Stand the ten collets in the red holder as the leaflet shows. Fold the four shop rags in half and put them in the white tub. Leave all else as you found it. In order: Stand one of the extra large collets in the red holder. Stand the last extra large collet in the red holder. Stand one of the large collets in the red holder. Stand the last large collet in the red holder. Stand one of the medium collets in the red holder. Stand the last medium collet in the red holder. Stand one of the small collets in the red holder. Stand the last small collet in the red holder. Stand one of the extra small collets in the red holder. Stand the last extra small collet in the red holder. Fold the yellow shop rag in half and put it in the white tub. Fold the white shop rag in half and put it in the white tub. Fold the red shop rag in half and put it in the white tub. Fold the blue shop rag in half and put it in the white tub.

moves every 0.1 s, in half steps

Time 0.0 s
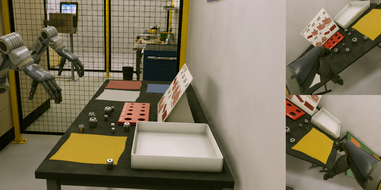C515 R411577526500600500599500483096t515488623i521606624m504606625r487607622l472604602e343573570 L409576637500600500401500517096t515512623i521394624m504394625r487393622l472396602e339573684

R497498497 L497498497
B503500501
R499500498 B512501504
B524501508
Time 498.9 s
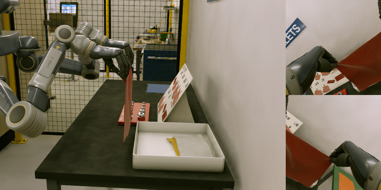C515 R487549511547588502588453502000t515544625i523552626m504551625r487547622l473549609e417575462 L489549565547588495412547510000t516458625i522449626m504452626r487453621l473451609e437567630

hold
hold
hold
R504498501 L504500501
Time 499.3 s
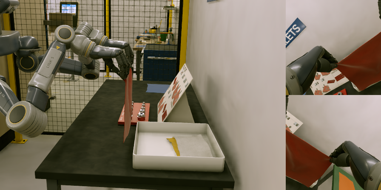C515 R487549511547588502588453502000t515544625i523552626m504551625r487547622l473549609e417575462 L489549565547588495412547510000t516458625i522449626m504452626r487453621l473451609e437567630

R513500499 L515500500
R524500496 L523500498
R530500496 L530500496
R532500496 L532500496500498500500
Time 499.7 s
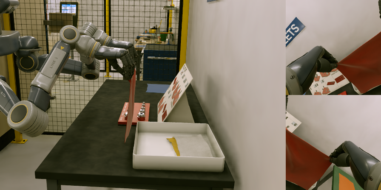C515 R492549510547588501588453502000t515544625i523552626m504551625r487547622l473549609e418574463 L494550564547588495412547510000t516458625i522449626m504452626r487453621l473451609e437567629

R533502494 L532500496
R531504494 L532504496
R530508496500502500500 L532508498
R526516497 L527516499
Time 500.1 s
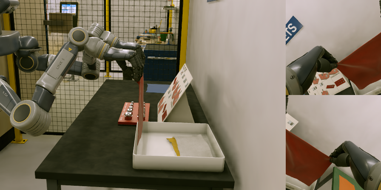C515 R499551509547588501588453502000t515544625i523552626m504551625r487547622l473549609e419574465 L502551563546588496412547509000t516458625i522449626m504452626r487453621l473451609e437567627

R521522498 L521522500
R515528498 L515528500
R509532498e490520497 L510532501498498499500e496516507
R504532499 L506532502
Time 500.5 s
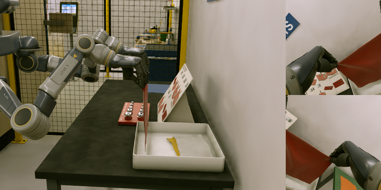C515 R504557508547588501588453501000t515544625i523552626m504551625r487547622l473549609e418578465 L506557562547588495412547509000t516458625i522449626m504452626r487453621l473451609e437570628

R506532502 L506532502
R506532502 L506534502
R508532500498502499500 L508534502
R515528500 L515528500
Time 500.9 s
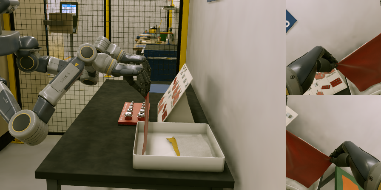C515 R505564508547588500588453501000t515544625i523552626m504551625r487547622l473549609e416583466 L508564562547588495412547508000t516458625i522449626m504452626r487453621l473451609e435575628

R523524500 L523522500500498500500
R527520499 L527518501
R527516499 L529516502
R525510499 L527512499
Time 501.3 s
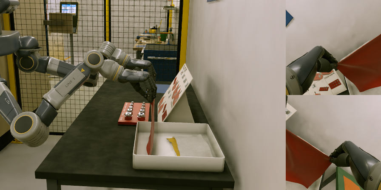C515 R511569508547588500588453501000t515544625i523552626m504551625r487547622l473549609e417585468 L513569562547588496412547508000t516458625i522449626m504452626r487453621l473451609e435576627

R523508498 L523508500
R519506499 L516506500
R512504501 L512504501
R504500501500502500500
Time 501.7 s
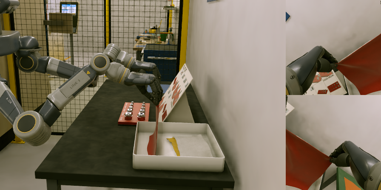C515 R516571507547588500588453501000t515544625i523552626m504551625r487547622l473549609e418585469 L519571562547588496412547508000t516458625i522449626m504452626r487453621l473451609e435576626

Re501494496 L499498502
hold
L498498501500498500500
hold
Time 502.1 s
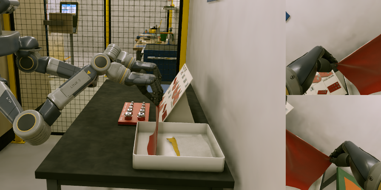C515 R516571507547588500588453500000t515544625i523552626m504551625r487547622l473549609e418584469 L519571562547588496412547507000t516458625i522449626m504452626r487453621l473451609e436576625

hold
hold
hold
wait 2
R504504499 L502504501e499498502
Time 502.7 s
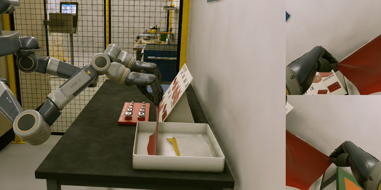C515 R516571507547588500588453500000t515544625i523552626m504551625r487547622l473549609e418584469 L519571562547588496412547507000t516458625i522449626m504452626r487453621l473451609e436576625

R509512498 L508512500e499498502
R515518500 L516518500
R519524499 L518524501
R521526498 L519526499
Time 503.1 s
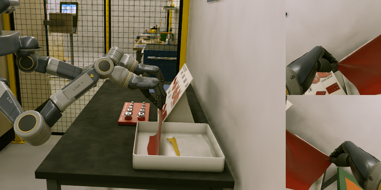C515 R520575507547588500588453500000t515544625i523552626m504551625r487547622l473549609e418585470 L523575562546588496412547507000t516458625i522449626m504452626r487453621l473451609e435577625

R521526498499500502500 L521526500
R519526499 L521526500499500502500
R519526499 L519528499
R519526499500500500500 L519528499
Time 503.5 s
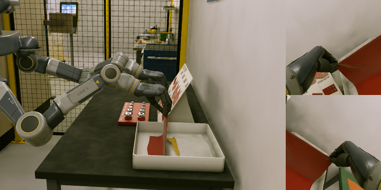C515 R525581506546589500589454500000t515544625i523552626m504551625r487547622l473549609e419586472 L528582561545589496411546507000t516458625i522449626m504452626r487453621l473451609e435578623

R519528499 L518526501502502501500
R519528499 L518528501
R517528498500500500500 L516528500500500500500
R516528500 L516528500
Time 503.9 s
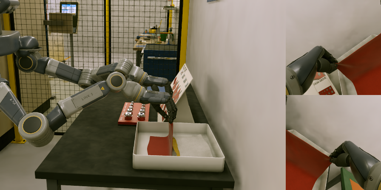C515 R530588506545589500589455500000t515544625i523552626m504551625r487547622l473549609e419588474 L532588561545589496411545508000t516458625i522449626m504452626r487453621l473451609e435579621

R516528500500500500500 L516528500
R516528500499500502500 L516530502500500500500
R515528500 L516528502
R515526500 L514526502499500502500
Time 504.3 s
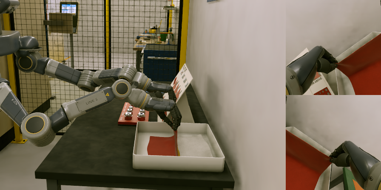C515 R534594506544590500590456501000t515544625i523552626m504551625r487547622l473549609e420588476 L536594560545589496411545508000t516458625i522449626m504452626r487453621l473451609e435581618

R513524499 L513522499
R508516500500500500500 L508516500
R506510500 L506510502
R502504501 L501506502
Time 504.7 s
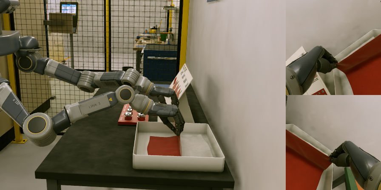C515 R537599506544590500590456501000t515544625i523552626m504551625r487547622l473549609e421589478 L539599560544590496410544508000t516458625i522449626m504452626r487453621l473451609e435581616

hold
hold
hold
hold
R494502500e499496496 L493502502
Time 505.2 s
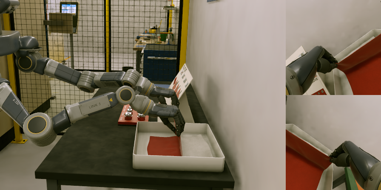C515 R537600506544590500590456501000t515544625i523552626m504551625r487547622l473549609e421589478 L539599560544590496411544508000t516458625i522449626m504452626r487453621l473451609e435581616

R487508501 L489508501
R483512502501500502500 L483514502502500501500e498506508
R479518500 L479518502501500502500
R477520500499500502500 L479518502
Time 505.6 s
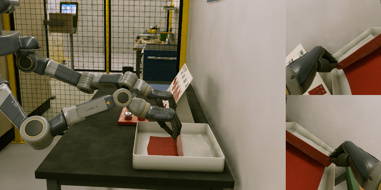C515 R533603506543590501590457500000t515544625i523552626m504551625r487547622l473549609e418591476 L536603560543590496410543508000t516458625i522449626m504452626r487453621l473451609e434583618

R477520502499500502500 L479520502499500502500
R477518500499500502500 L479522502501500502500
R477520500499500502500 L479520502
R479520500499500502500 L477520502499500502500
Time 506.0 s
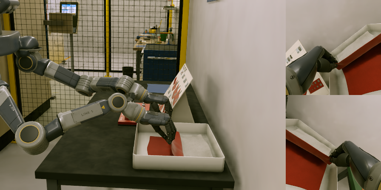C515 R529608506542591500591458500000t515544625i523552626m504551625r487547622l473549609e415596475 L532608560542591497410542508000t516458625i522449626m504452626r487453621l473451609e432587620

R479520500499500502500 L479520500499500502500
R479520500499500502500 L479522500501500502500
R479520500499500502500 L481520503
R479522500501500502500 L481520503499500502500
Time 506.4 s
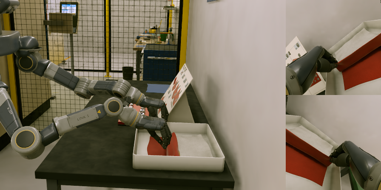C515 R525613506541591500591459500000t515544625i523552626m504551625r487547622l473549609e411600475 L527613560541591497409541508000t516458625i522449626m504452626r487453621l473451609e430591622

R479522500501500502500 L481522503
R479522502499500504500 L479522502501500502500
R479520500 L481522501
R481520501499500502500 L481522501499500502500e495508505
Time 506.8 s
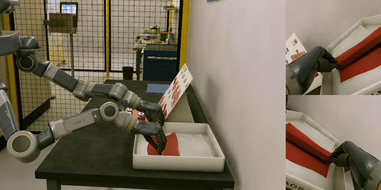C515 R520618506539592500592461500000t515544625i523552626m504551625r487547622l473549609e408603474 L523618560539592497408539508000t516458625i522449626m504452626r487453621l473451609e428595623

R483522502 L481522501
R485522502 L484520504499500502500
R487518501499500502500e493504496 L487520503501500502500
R489514501 L491514502
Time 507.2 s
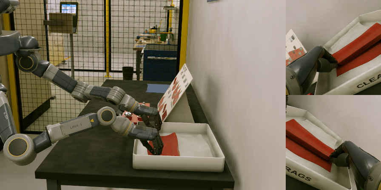C515 R518622506538593500593462501000t515544625i523552626m504551625r487547622l473549609e405606474 L521623561538592497408538508000t516458625i522449626m504452626r487453621l473451609e426597624

R492510500 L494510500
L496506501
R498500499
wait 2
Rt502516494i497490496 Lt501484494r500499500
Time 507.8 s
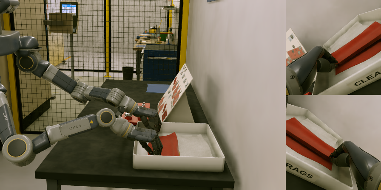C515 R517624506538593500593462500000t515544625i523552626m504551625r487547622l473549609e404607474 L520624560538593497408538508000t516458625i522449626m504452626r487453621l473451609e425598624

Rt501508497i498495498m501500500r500504500l499505500 Lt500491496i498505498m500500498r500495501l499496500
Rt501495499i499506500m500509500r500513500l499510501 Lt500504499i499494500m500489500r499487501l499490501
Rt501485500i499513500m500512500r500516500l499516500 Lt499513500i499487500m500486500r500484500l499483500
Rt501483500i499512499m500514500r500511500 Lt499515500i499485500m500487499r501489500l500487500
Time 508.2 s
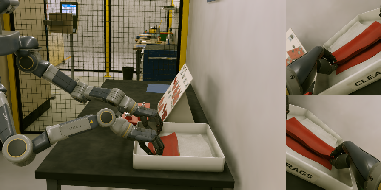C515 R517624506538593500593462500009t515536624i521560626m504560625r487560622l472561610e404607474 L520624561538593498408538508009t515465624i521441626m504441626r487440622l472439610e425598624

Ri499509499r500508500l501506499 Li500490499m500491499r501492500l501494499
Rt500495500i500503499l501505500 Lt500504500i500497499l501496499
Rm500501500
Ll500497500
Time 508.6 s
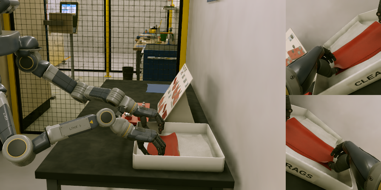C515 R517624506538593500593462500023t515528624i521566625m504566625r487566622l473568610e404607474 L520624561538593498408538508023t515472624i521434625m504434625r488434622l472432609e425598624

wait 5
R498498501
R495498503 L494498500
R491496502 L491496502
R487494501 L487494503
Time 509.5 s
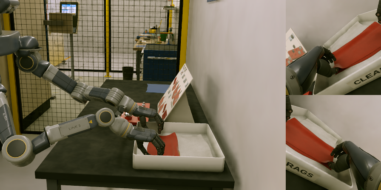C515 R516623506538593500593462500023t515528624i521566625m504566625r487566622l473568610e403607474 L519624561538593497408538508023t515472624i521434625m504434625r488434622l472432609e425598625

R485494502 L485494502
R485496502 L485494502
R485494502 L485494502
R485494500 L485496502
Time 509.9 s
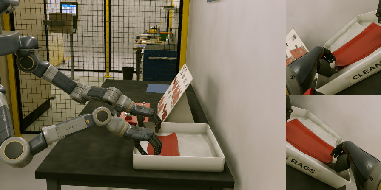C515 R513622506538593500593462500023t515528624i521566625m504566625r487566622l473568610e401608474 L516623561538593497408538508023t515472624i521434625m504434625r488434622l472432609e424599626

R487496501 L487496503
R489496501 L489496501
L492496500
R496498501
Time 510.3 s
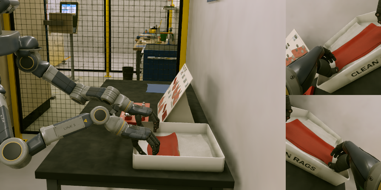C515 R512622506538593500593462500023t515528624i521566625m504566625r487566622l473568610e400609474 L514622561538593497408538508023t515472624i521434625m504434625r488434622l472432609e423600626

hold
hold
R499486502499500502500 L499486502499500502500
R502470501501500504500 L502470501500500506500
R501454502500498506500 L502454501500500508500e523468498
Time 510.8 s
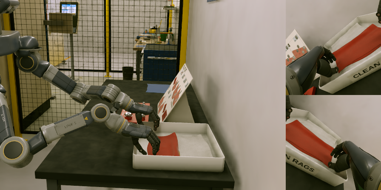C515 R512619506536593501593464500023t515528624i521566625m504566625r487566622l473568610e402607473 L515619561536593497407536508023t515472624i521434625m504434625r488434622l472432609e425598626

R499444504499498510500 L498444499500502508500e525462499
R493438504499498510500 L493440502502502509500
R488438505499500510500 L489440501501502511500
R488440505499500510500 L485440500499502510500
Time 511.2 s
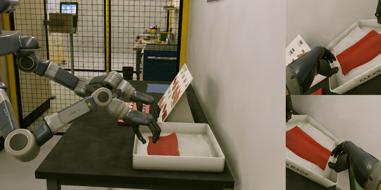C515 R511607507529596500596471501023t515528624i521566625m504566625r487566622l473568610e409599471 L514607561529596498405529509023t515472624i521434625m504434625r488434622l472432609e429591626

R488442505499498510500e529456492 L485440500499502510500
R488446505500498508500e527458493 L487446503502502509500
R489452503500500508500e524462496 L489452503502502509500
R491462504500500506500 L491462502
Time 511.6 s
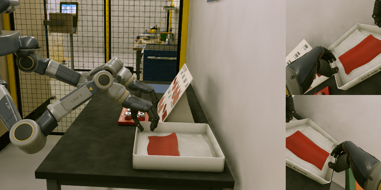C515 R508595508522597500597478502023t515528624i521566625m504566625r487566622l473568610e414591469 L511596561522598498403522511023t515472624i521434625m504434625r488434622l472432609e433584625

R495472505501500504500 L494472500499500504500
R497484503 L496484501
hold
hold
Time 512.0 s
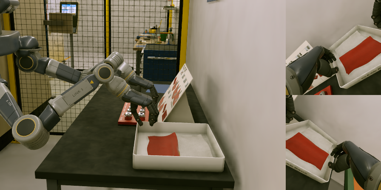C515 R508592508520598501598480502023t515528624i521566625m504566625r487566622l473568610e416588470 L510592561520598497403520511023t515472624i521434625m504434625r488434622l472432609e434582624

hold
B500501500
B500504500
B500509500
B500515500
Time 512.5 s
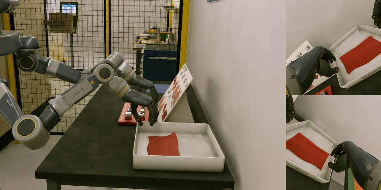C515 R508592509520598501598480502023t515528624i521566625m504566625r487566622l473568610e416588471 L511592562520598497403520511023t515472624i521434625m504434625r488434622l472432609e434582626

B499520500
B499524500
B499529500
B500533500
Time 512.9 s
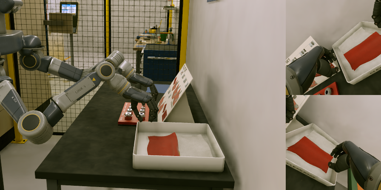C515 R508592520520598501598480502023t515528624i521566625m504566625r487566622l473568610e416588482 L510592573520598497403520511023t515472624i521434625m504434625r488434622l472432609e434582637

B499537500
B499542500
B499546500
B499550500
